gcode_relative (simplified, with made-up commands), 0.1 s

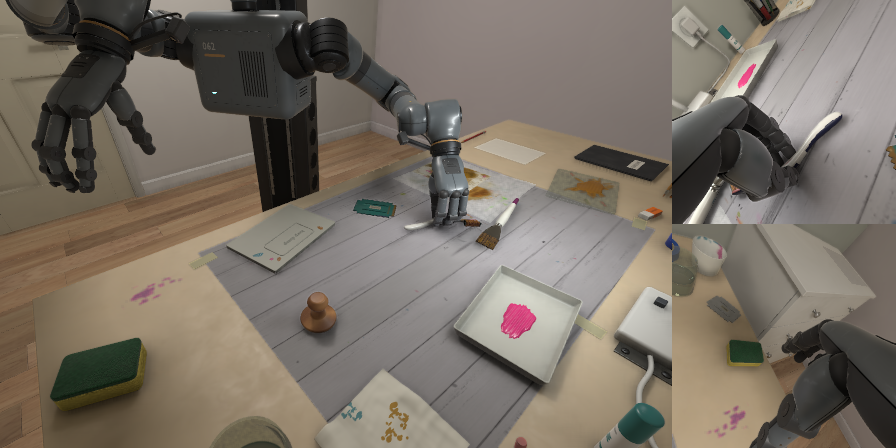R 617 98 994, 0 0 -100, 100 0 0, 96, tips 17 -13 122, 29 106 124, 6 107 125, -18 107 121. L 260 547 767, 1 0 -100, -91 -41 -1, 7, tips 16 -35 123, 25 -60 125, 6 -58 123, -13 -57 121. Camera 937 513 1187, -79 -24 -57, -29 96 0

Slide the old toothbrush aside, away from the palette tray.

T2 G91 G1 X0.0 Y0.0 Z0.0 A0.0 B0.0 C0.0 S12.6
T2 M100 (thumb) 0.0 1.7 0.2
T2 M100 (index) 0.1 -1.2 0.1
T2 M100 (middle) 0.0 -1.6 0.0
T2 M100 (ring) 0.0 -1.9 0.2
